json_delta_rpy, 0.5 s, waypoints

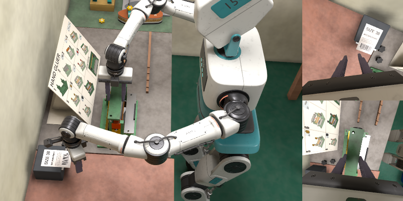R 481 26 193, 0 0 -100, -100 3 0, 47. L 618 301 116, 0 -1 -100, 46 -89 0, 43. Base. Camera 407 1136 1616, -4 -61 -79, -100 -1 5

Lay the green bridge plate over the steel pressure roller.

{"right": {"position": {"x": 0.4, "y": 0.0, "z": -11.4}, "grip": 0.29}, "left": {"position": {"x": -0.2, "y": 0.0, "z": 0.2}}, "base": {"forward": 0.0, "left": 0.1, "turn_left": 0.0}}
